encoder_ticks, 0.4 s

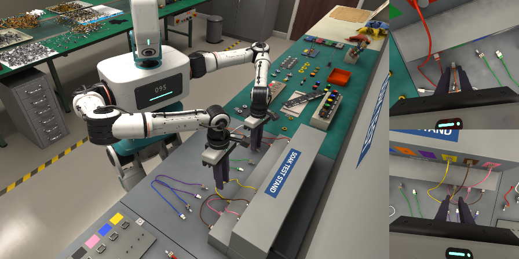R joints 109 10 -101 82 102 -79 53, 510 9 121, 16 5 -99, 29 -96 0, 27. L joints 106 73 -112 124 84 -78 59, 397 321 24, 13 2 -99, 13 -99 0, 24. Torso joints 272. Base. Camera 882 -408 820, -60 47 -65, 60 80 2
3289,2166,896,2981,3208,1147,2650,27,3258,2876,776,3457,3005,1157,2714,24,272,0,0,2048

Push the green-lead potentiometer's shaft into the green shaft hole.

3289,2166,896,2981,3208,1147,2650,27,3244,2873,771,3453,2991,1172,2716,24,272,0,0,2048
